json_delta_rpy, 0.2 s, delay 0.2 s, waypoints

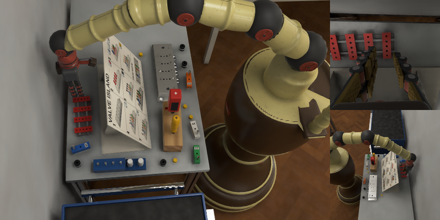R 803 -95 113, -1 0 -100, 7 -100 0, 30. Base. Camera 616 617 1280, -11 -45 -89, -99 10 7

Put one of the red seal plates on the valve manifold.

{"arm": {"position": {"x": -0.4, "y": -1.2, "z": -53.9}, "rotation": {"roll": 0.0, "pitch": -0.5, "yaw": 0.0}}, "base": {"forward": 0.2, "left": -0.3, "turn_left": 0.0}}
